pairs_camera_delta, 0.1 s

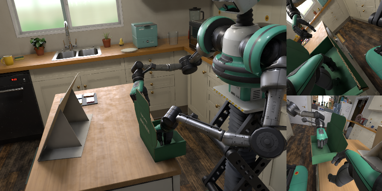R 17 51 1274, 40 91 12, -38 29 -88, 34, tips 15 23 124, 23 71 125, 7 71 125, -10 40 66, -22 39 59. L 98 224 1095, 1 94 35, 26 33 -91, 25, tips 14 -25 125, 23 -64 124, 6 -67 125, -10 -41 66, -22 -40 59. Base. Camera 1516, -8 -92 -39

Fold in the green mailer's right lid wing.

R: position x=-36 y=+4 z=-2 rotation rx=-2.9 ry=+7.9 rz=-3.9 grip=+1 thumb thumb_x=+0 thumb_y=+0 thumb_z=+0 index index_x=+0 index_y=+0 index_z=+0 middle middle_x=+0 middle_y=+0 middle_z=+0 ring ring_x=+0 ring_y=+0 ring_z=+0 little little_x=+0 little_y=+0 little_z=+0 | L: position x=+2 y=+13 z=+1 rotation rx=-0.4 ry=+0.3 rz=-0.5 grip=+1 thumb thumb_x=+1 thumb_y=-1 thumb_z=+0 index index_x=+1 index_y=-5 index_z=+2 middle middle_x=+0 middle_y=+0 middle_z=+0 ring ring_x=+0 ring_y=+0 ring_z=+0 little little_x=+0 little_y=+0 little_z=-1 | base forward=+0 left=+0 turn_left=+0.0
